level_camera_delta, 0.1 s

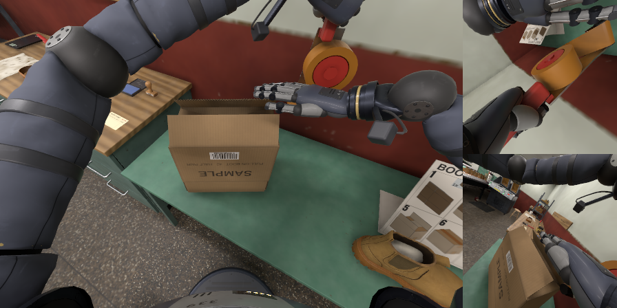R 125 303 318, -36 92 17, -73 -39 56, 30, tips 55 104 74, 27 143 97, 4 153 102, -17 145 98, -40 123 85. L 226 122 497, 41 24 88, -81 -35 47, 0, tips 37 -69 103, 19 -32 84, 5 -31 76, -9 -32 76, -18 -28 73. Base. Head 0 52. Camera 1464, 0 79 61, 100 0 0

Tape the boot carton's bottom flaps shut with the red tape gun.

R454501520501509498501t500500500m500500500l500500500 L497499499499500501500t497484485i500501498m500500495r500500498l501501495 B500500500 E500499
